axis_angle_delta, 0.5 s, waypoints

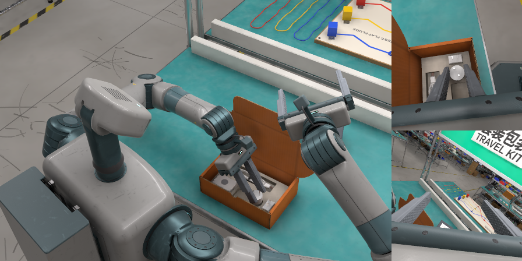R 531 -154 485, 72 67 -19, 69 -63 37, 128. L 461 -64 65, 9 -51 -86, -98 -18 0, 35. Base. Camera -292 -707 1317, 45 54 -71, 73 -68 -5

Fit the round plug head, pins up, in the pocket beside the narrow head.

right rotation: -0.69 -0.72 0.12 0.1
left position: 0.0 0.1 -1.1; rotation: 0.13 0.13 0.98 0.5; gripper: 2.5
